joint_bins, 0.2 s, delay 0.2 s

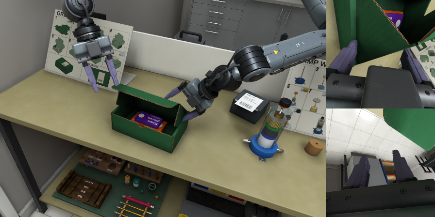R joints 85 56 -98 104 -50 0 101, 536 -206 253, 26 41 -87, -59 78 19, 46. L joints 55 33 -85 95 -50 1 127, 398 -11 122, -13 -63 -76, -17 -74 64, 88. Torso joints 591. Base. Camera 1032 44 599, -78 -13 -61, -23 97 8

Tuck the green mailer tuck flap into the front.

131 91 115 131 118 74 109 126 128 128 128 128 128 128 128 245 128 128 128 128
